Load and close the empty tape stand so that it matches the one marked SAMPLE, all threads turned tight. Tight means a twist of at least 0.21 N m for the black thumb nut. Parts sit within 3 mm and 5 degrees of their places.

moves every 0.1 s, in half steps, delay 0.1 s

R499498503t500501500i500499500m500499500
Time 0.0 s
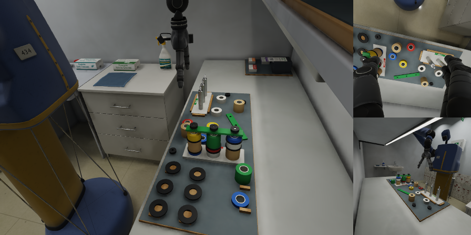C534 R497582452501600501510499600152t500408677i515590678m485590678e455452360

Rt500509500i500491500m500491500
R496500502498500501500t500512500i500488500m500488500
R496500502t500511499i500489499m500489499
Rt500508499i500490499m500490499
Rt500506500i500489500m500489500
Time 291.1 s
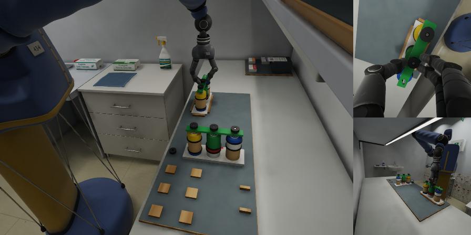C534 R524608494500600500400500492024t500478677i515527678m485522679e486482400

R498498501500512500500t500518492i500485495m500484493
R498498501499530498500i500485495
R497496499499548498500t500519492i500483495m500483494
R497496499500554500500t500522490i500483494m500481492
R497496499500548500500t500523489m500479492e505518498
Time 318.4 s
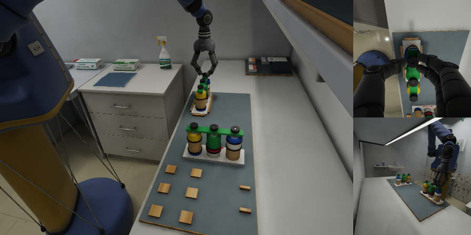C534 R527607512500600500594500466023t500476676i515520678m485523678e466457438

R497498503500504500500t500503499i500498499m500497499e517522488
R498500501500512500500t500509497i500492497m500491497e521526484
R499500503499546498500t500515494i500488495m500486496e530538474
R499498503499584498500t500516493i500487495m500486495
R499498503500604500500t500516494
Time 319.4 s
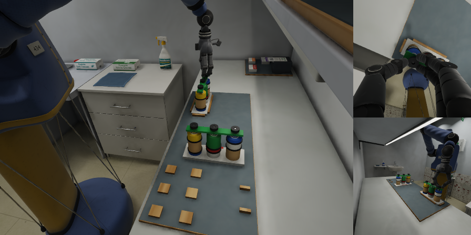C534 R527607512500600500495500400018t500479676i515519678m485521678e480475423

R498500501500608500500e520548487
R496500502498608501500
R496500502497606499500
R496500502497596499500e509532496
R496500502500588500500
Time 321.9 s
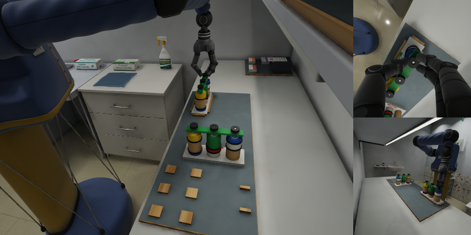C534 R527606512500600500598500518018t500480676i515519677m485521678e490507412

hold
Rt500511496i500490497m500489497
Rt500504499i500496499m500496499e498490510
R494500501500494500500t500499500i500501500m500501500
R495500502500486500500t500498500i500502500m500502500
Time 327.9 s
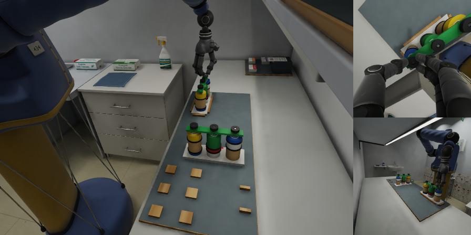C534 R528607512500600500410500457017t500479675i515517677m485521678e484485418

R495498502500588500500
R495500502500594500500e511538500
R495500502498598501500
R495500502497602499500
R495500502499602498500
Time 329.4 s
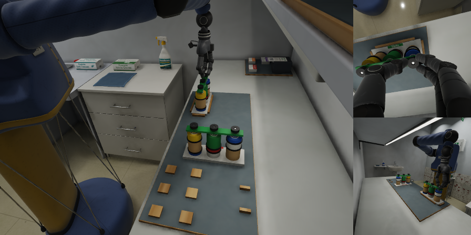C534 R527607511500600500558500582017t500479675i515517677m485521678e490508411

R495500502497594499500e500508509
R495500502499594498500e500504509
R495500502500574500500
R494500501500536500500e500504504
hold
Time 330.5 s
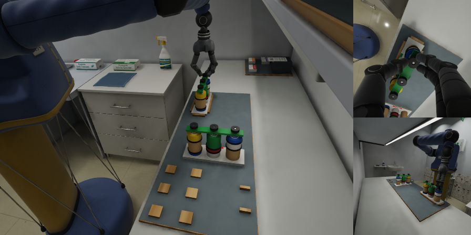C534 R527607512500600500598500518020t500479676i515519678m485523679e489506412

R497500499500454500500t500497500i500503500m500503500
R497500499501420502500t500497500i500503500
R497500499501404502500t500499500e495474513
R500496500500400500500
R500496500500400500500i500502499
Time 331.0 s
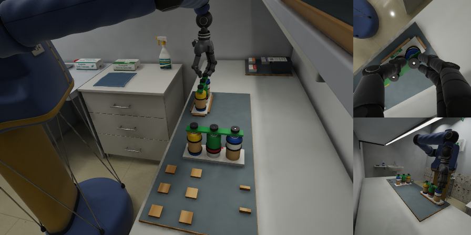C534 R526607511500600500571500570027t500475676i515523678m485526679e488500413

R501496502500402500500t500498501i500503500
R500498500500402500500m500500499e492472512
R501496502503400501500t500497501
R499496503501398502500
R499498503500398500500e489468520
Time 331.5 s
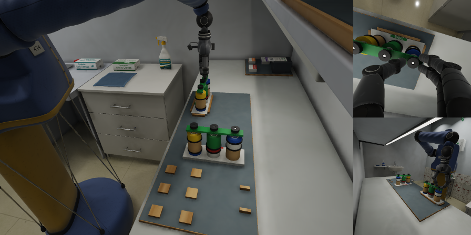C534 R527607511500600500487500599031t500473676i515526678m485526678e487492415

R499496503500398500500
R501496502500398500500
R501496502502398499500e487466519
R500498504502396499500
R497496503500396500500
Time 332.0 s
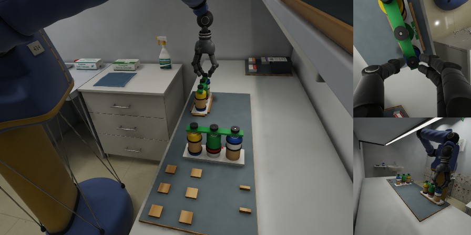C534 R528607511500600500411500546031t500472677i515526678m485526678e483481420

R499496503500394500500e482466530
R499496503500394500500
R498496505500394500500
R497498503501392502500e475464533
R497496503501390502500
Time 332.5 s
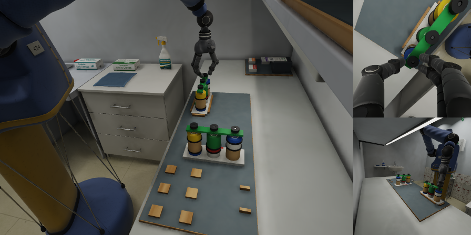C534 R528607512500600500413500451031t500472677i515526678m485526678e477470427

R495496504502388499500
R495496504502388499500
R496496502500388500500
R496496502500384500500
R494498501500386500500
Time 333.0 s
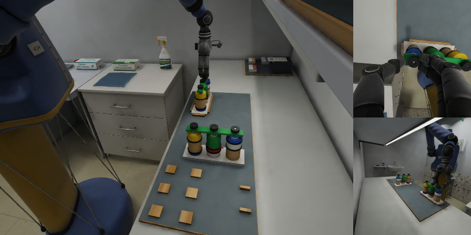C534 R527607513500600500488500401031t500472677i515526678m485526678e470461434

R496496500500392500500e478484529
R496496500501400502500e493498514
R497498499501404502500e503506503
R497500499500406500500e506508499
R497500499500424500500e504510500
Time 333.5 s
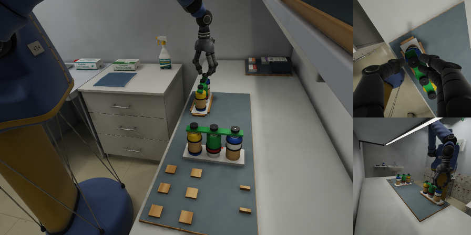C534 R527607512500600500577500436031t500472677i515526678m485526678e465456440

R496498500500460500500
hold
hold
hold
Rt500505500i500496500m500496500e509514496
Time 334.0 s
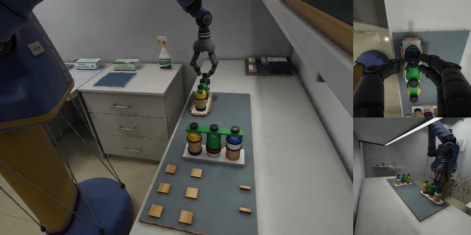C534 R526607512500600500594500466031t500472677i515526678m485526678e465456440

R496498502500502500500
Rt500505500i500496500m500496500e515518489
R496496502500502500500t500505500i500496500m500496500
R496496502500504500500t500505500i500496500m500501500e517520488
R498498501500514500500t500501500i500499500m500499500e523528483
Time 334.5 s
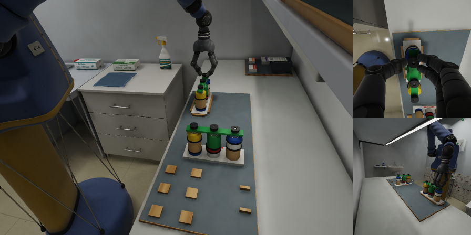C534 R526607512500600500594500465022t500478677i515522678m485523678e468458437

R499498503500548500500t500506497i500495498m500494498e532540473
R499498503500582500500t500511495i500491497m500489497
R499498503500602500500t500513494i500490496m500489496
R499498503499608498500t500514494i500489496m500489496
R498498501497612499500t500515494i500488496m500487496
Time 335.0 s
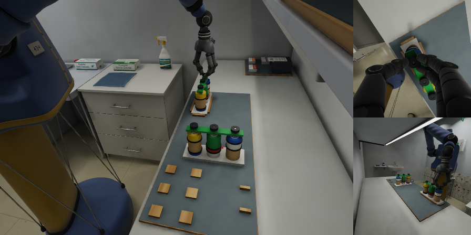C534 R527607513500600501555501416018t500480676i515520678m485522678e476468428

R498498501498612501500i500489496m500488496
R498498501500612500500
R496498500499610498500
R496498500498608501500
R496498500498606501500e517546488
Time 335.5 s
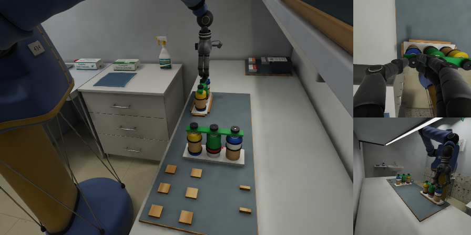C534 R528607512500600500465501406018t500480676i515520677m485521678e481478421

R496498500499604498500
R494498501499596498500e510530498
R494498501498588501500
R494498501498588501500
R494498501500594500500e511538495
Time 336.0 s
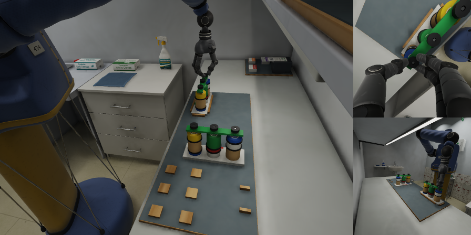C534 R528607512500600500402500479018t500480676i515519677m485521677e485489416

R492498501500600500500
R492498501500602500500
R493498503498602501500
R493498503498600501500e506536499
R491498504500600500500e506532499
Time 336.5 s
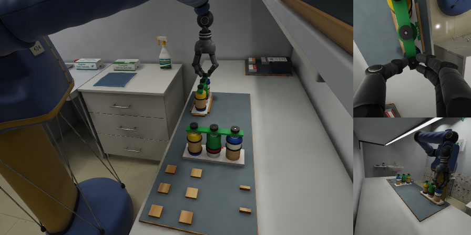C534 R528607511500600500419500559018t500480676i515519677m485521677e488496414

R491498504499598498500e506536499
R493500503498598501500e504534500
R493498503498598501500
R491498504500598500500
R493500503499598498500
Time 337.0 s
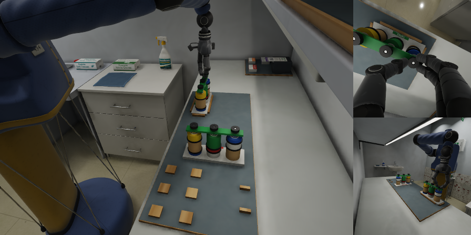C534 R527607511500600500508500600018t500480676i515519677m485521677e490506411

R493498503499596498500e502524505
R493498505500594500500e500510511
R493498505500594500500e500504509
R493498505500594500500e500506509
R493498505498594501500e499504512
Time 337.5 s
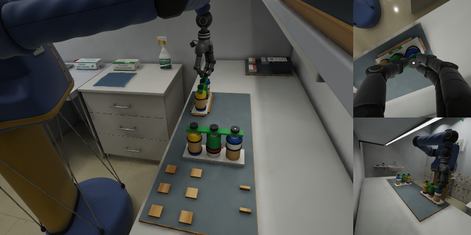C534 R527607511500600500577500564018t500481676i515519677m485522678e490508411

R495498504498574501500e499504512
R495498502499536498500
hold
R496498502500500500500
R496498502
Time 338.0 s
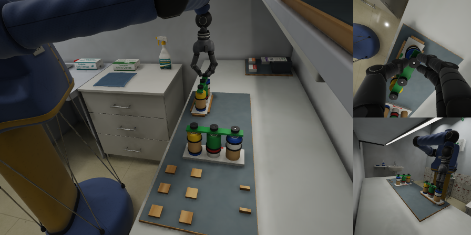C534 R526607512500600500599500517018t500481676i515520677m485522678e490508412

hold
Rt500507497i500494498m500493498
Rt500499500i500499500m500499500e498490510
R498498501500496500500t500498500i500501500m500501500
R496498502500492500500t500498500i500503500m500503500
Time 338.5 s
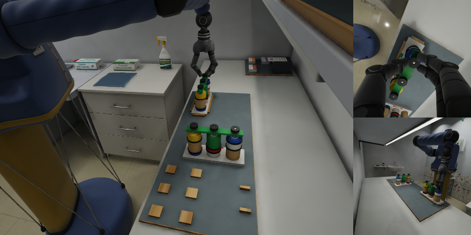C534 R526607512500600500598500518021t500479676i515522678m485524678e490506412

R498498501500470500500t500497500i500504500m500504500
R498498501500434500500t500497500e496482506
R498498501500410500500
R500496500500402500500t500497500m500499500
R500496500501400502500t500497500i500501500m500499500e493470510
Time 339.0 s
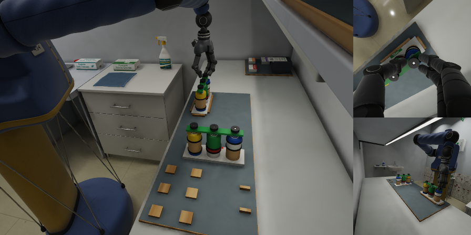C534 R526607511500600500577500564028t500476676i515525678m485527678e489503413

R499496498501400502500t500497500
R500496500500400500500
R501498502502400499500
R501496502501400502500e490470513
R500496500500400500500
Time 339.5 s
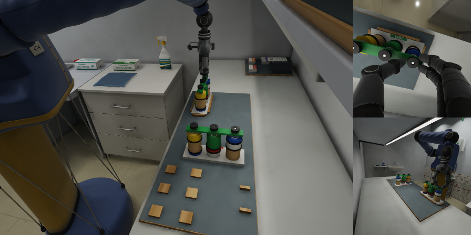C534 R527607511500600500485500599031t500473676i515526678m485526678e487492415

R500496504500398500500
R499498503500398500500e487466521
R502496504502398499500
R499496503501396502500
R497496503501394502500e483466527
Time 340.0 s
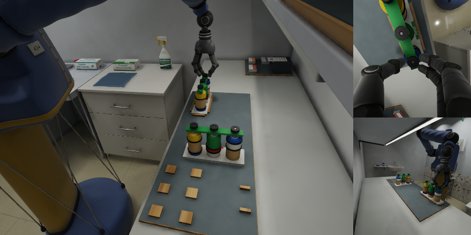C534 R528607511500600500411500545031t500473676i515526678m485526678e483482419

R498496505502394499500
R500496504502392499500
R497496503500392500500e478464534
R497496503500390500500
R497496503502388499500
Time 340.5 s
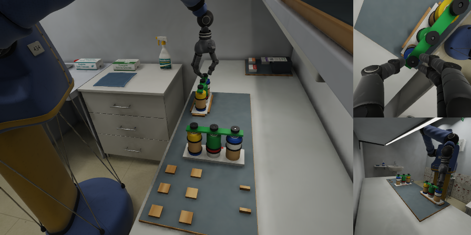C534 R528607512500600500409500458031t500473676i515526678m485526678e479473425

R497498503500388500500e474466535
R496496502500388500500
R495496504500386500500
R495496502500386500500e468468542
R496496502501386502500
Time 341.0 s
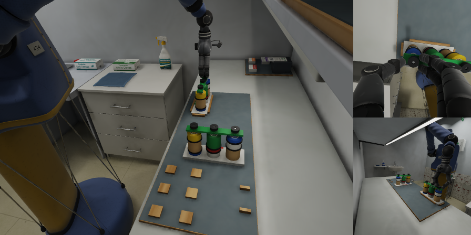C534 R527607513500600499492499400031t500473676i515526678m485526678e471462434

R496496502501392502500
R496498500502398499500e491496515
R496498500502412499500e504506498
R497500497500448500500
hold
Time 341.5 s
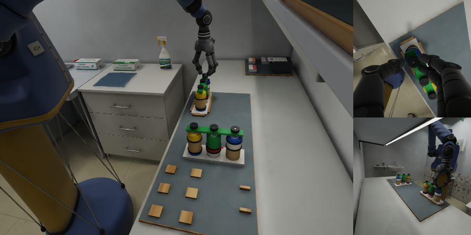C534 R526607512500600500574500432031t500473676i515526678m485526678e465456440

hold
Rm500499500
Rt500504500i500496500m500495500e511514495
R498496501
R498498501500502500500i500496500m500495500e515520489
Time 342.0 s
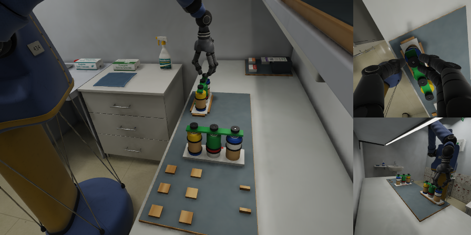C534 R526607512500600500575500434027t500474676i515524678m485524678e465456440

R498498501500504500500t500504501i500496500m500495500e517522488
R497498503500504500500i500496501m500499500e517522488
R497496503500512500500t500499500i500496500e520524485
R497498503500544500500t500502499i500499499m500498499e530538474
R499500503500580500500t500510497i500493497m500490497
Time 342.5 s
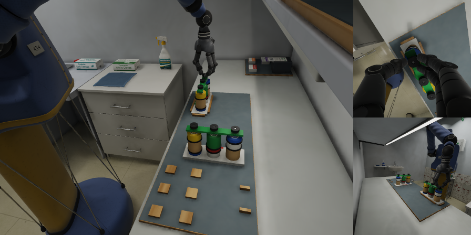C534 R527607512500600500569500428022t500477677i515520679m485523679e469459435

R500500500500600500500t500517494i500488495m500485495
R498498501500610500500t500523490i500483493m500480492
R498498501498612501500
R498498501498610501500i500484494m500481493
R496498502497608499500e522548486
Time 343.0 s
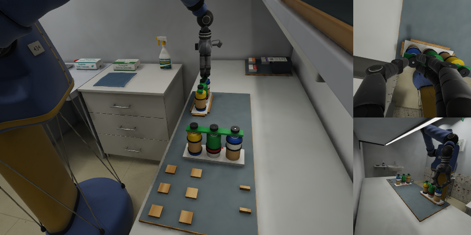C534 R528607512500600500481500402016t500480676i515518677m485521678e477470426

R496500502497608499500
R496500502499608498500
R496500500500608500500e520550485
R496500500498604501500
R496500500498594501500e509530500
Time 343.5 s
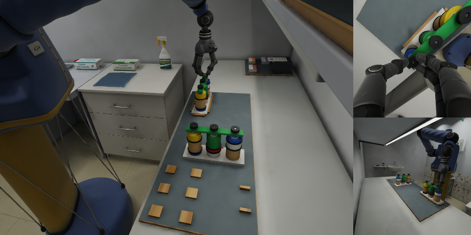C534 R528607512500600500407500463016t500480676i515518677m485520678e483482419

R496500502500588500500
R495500502500590500500
R496500502498596501500e511540500
R496500502498600501500
R495500502499602498500
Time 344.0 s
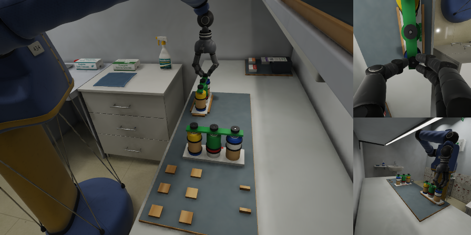C534 R528607511500600500412500547016t500480676i515518677m485520678e486490416

R495500502500602500500
R495502502500602500500e508538499
R495502502498600501500
R495502502498598501500
R495504502499598498500
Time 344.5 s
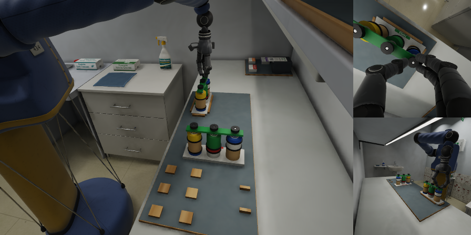C534 R527607511500600500496500600016t500480676i515518677m485520678e489501413

R496502502499586498500e501510502
R496502502500568500500e496482511
R497502503500560500500e492468512
R499502503500556500500e492468512
R498502501500538500500e494478511
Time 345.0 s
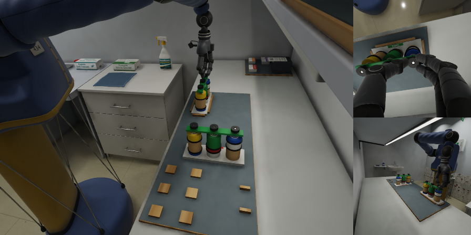C534 R527607511500600500558500581016t500480676i515518677m485520678e488496414

R498502501499516498500
hold
R500502500500500500500
hold
hold
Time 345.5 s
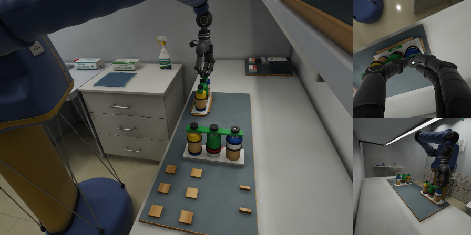C534 R527607511500600500564500577016t500480676i515518677m485520678e487495414

R498502501499512498500e497494508
R498504501499532498500e492478512
R498504501500544500500e491474515
R498504501500546500500i500486495m500480493
R500504500499546498500
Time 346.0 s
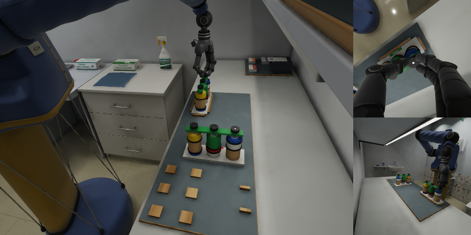C534 R526607512500600500583500556016t500481676i515518677m485521678e486490416

R500506500499546498500e504520500
R500506500500534500500
R497504499500516500500
hold
hold
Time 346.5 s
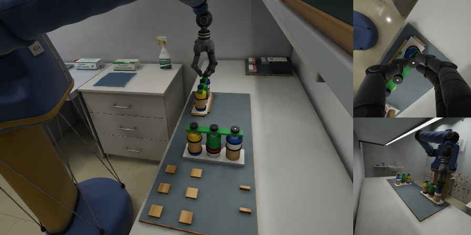C534 R526607512500600500594500535016t500481676i515517677m485521678e487492415

R499506498500512500500
R499506498498524501500
R499506498497530499500m500479491
R498506501499528498500
R497506499500518500500
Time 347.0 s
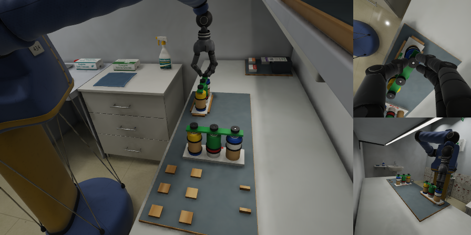C534 R527607512500600500598500518016t500481676i515517677m485521678e487494414

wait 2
R499504498t500516494i500491497m500483494
R499502498t500505498i500497499m500494498
R499500498499500498500t500499500i500501500m500501500
R497496497499498498500t500498500i500502500m500502500
R497476497500496500500t500498500i500503500m500503500e496482506
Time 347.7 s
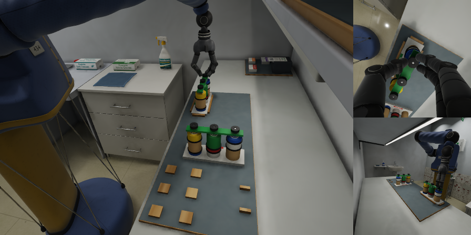C534 R527607512500600500599500516020t500478676i515518677m485523679e487495414

R497454499498494501500t500496500i500504500m500504500e487454510
R485432505499492498500t500489500i500513500m500510499e481432511
R464426512499490498500m500508500e480436509
R444440516500488500500t500492501e486456504
R434464518499490503500
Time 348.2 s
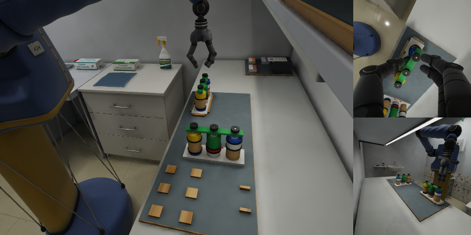C534 R520592513501600500597499524042t500467676i515532678m485533678e483479414

R440482518498492501500
R450490515500494500500t500499500
R469494509i500500501
hold
hold
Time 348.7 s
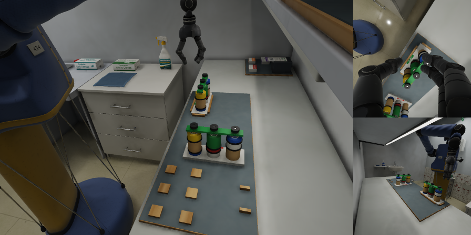C534 R510589516501600500596499528045t500465677i515533678m485533678e483477414

hold
hold
hold
hold
R496498502
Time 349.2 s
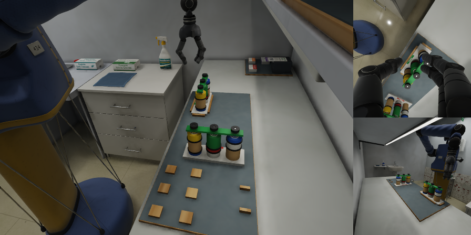C534 R510589516500600500596500528045t500465677i515533678m485533678e483477414

hold
hold
hold
hold
